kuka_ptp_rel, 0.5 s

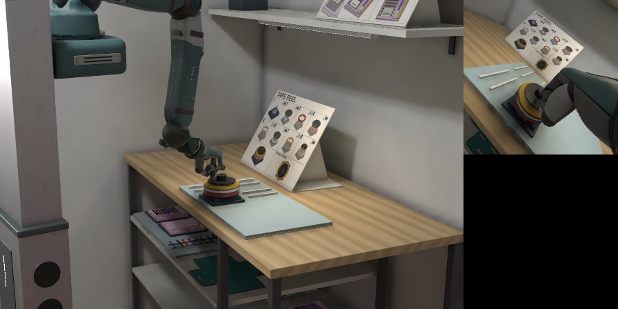R joints -15 89 103 -64 10, 506 141 86, 23 17 -96, 96 11 25, 0, tips 21 44 80, 17 48 125, 6 44 74. Torso joints 937. Camera -560 -1610 675, 53 81 -24, 84 -54 0

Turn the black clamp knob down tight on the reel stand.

PTP_REL {A1 -0.69, A2 -0.21, A3 -7.92, A4 8.12, A5 -0.17}
SET_index({index_x 0.9, index_y -2.5, index_z -1.2})
